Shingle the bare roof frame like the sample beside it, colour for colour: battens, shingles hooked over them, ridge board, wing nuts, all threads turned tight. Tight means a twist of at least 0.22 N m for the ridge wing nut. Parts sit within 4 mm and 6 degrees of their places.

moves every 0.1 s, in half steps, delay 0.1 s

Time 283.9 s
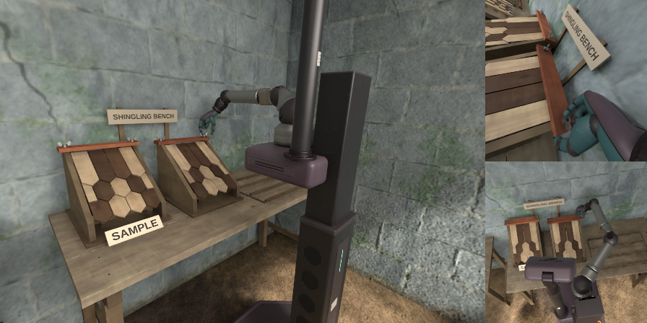C514 R447547592500600500400500496026t515516624i516572626m506543574r490540566l478539559e540495538

R529500539i499507500
R545500526i498504500
R550498503i498500500e545506503
R549498481e562496501
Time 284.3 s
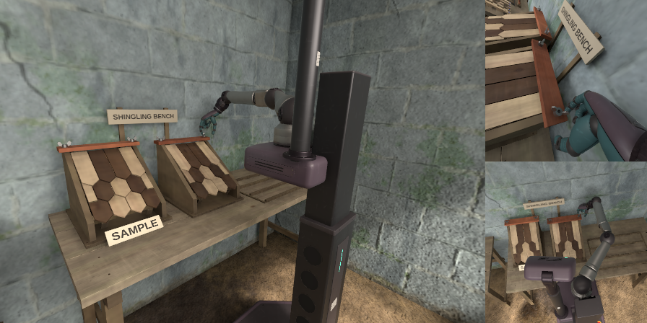C514 R450547598500600500400500496032t515516624i516582626m506543574r490540566l478539559e539496538

R536498462i500495499e563492499
R517498450i501494499e551484495
R492498447i501493499
R471498451i501494500
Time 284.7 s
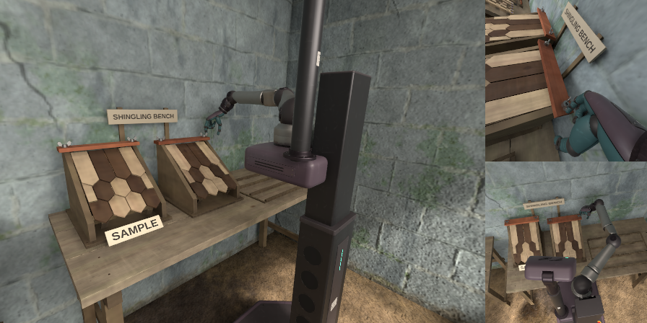C514 R457547594500600500400500496031t515516624i514581625m506543574r490540566l478539559e550495538

R455500469
R446500489i501499501
R449502515
R461502533i501504501
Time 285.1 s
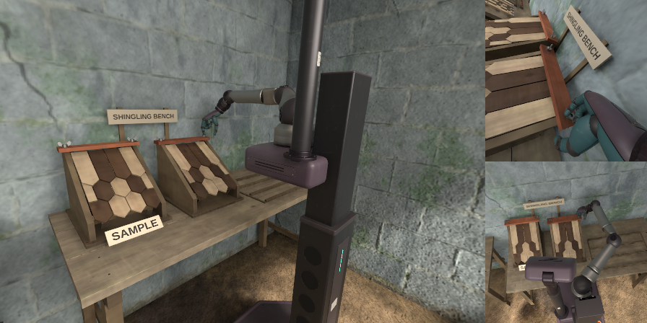C514 R451547589500600500400500496027t515516624i515572625m506543574r490540566l478539559e548493538

R485502544i500506501
R507500548i500507500
R533498539i499506500
R546498525
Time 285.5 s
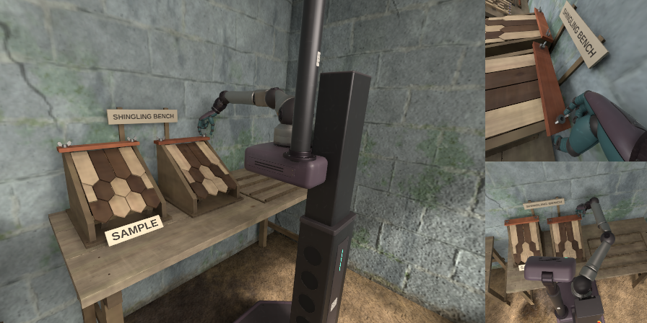C514 R447548595500600500400500496029t515516624i516577626m506543574r490540566l478539559e538496538

R552498501i499500500
R548498479i499497500e563498502
R534498461i499495500e563492499
R515498449i500493499
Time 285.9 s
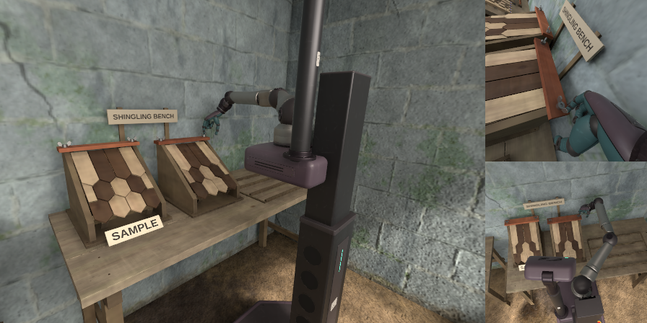C514 R455548597500600500400500496032t515516624i515583626m506543574r490540566l478539559e545496539

R489498447
R470500453i502494500
R454500471
R447500491
